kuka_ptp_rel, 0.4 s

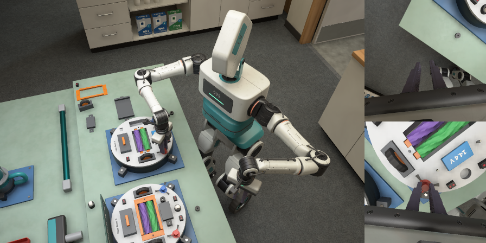R joints 86 25 -86 100 -93 93 -37, 437 -71 108, 0 0 -100, -93 -38 0, 20. L joints 112 78 -96 111 100 -103 52, 382 399 207, 0 0 -100, 32 -95 0, 25. Torso joints 364. Base. Camera 948 705 1440, -41 -50 -77, -77 64 -1

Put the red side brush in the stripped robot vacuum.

R: PTP_REL {A1 -0.37, A2 0.12, A3 -0.21, A4 0.23, A5 -0.55, A6 -0.44, A7 0.06}
R: GRIP(35.1)
L: PTP_REL {A1 -0.07, A2 0.00, A3 -0.05, A4 -0.02, A5 -0.05, A6 0.10, A7 -0.03}
